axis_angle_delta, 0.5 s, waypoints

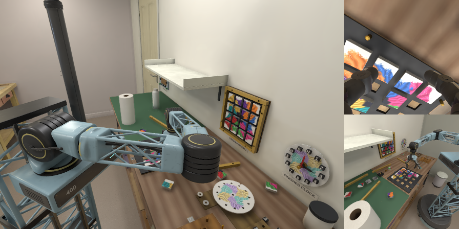R 271 499 1051, -10 2 -99, -22 -98 0, 78, tips 0 -52 176, 30 120 161, 0 50 178, -30 117 162. Base. Camera 643 -313 1734, -36 83 -42, 91 41 1

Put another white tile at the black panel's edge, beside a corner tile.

position: 14.6 1.4 0.1; rotation: 0.06 -0.12 -0.99 32.0; gripper: 7.9; thumb: 0.0 0.0 0.0; index: 0.0 0.4 -0.3; middle: 0.0 0.0 0.0; ring: 0.0 0.7 -0.5
base: 0.0 0.0 0.0
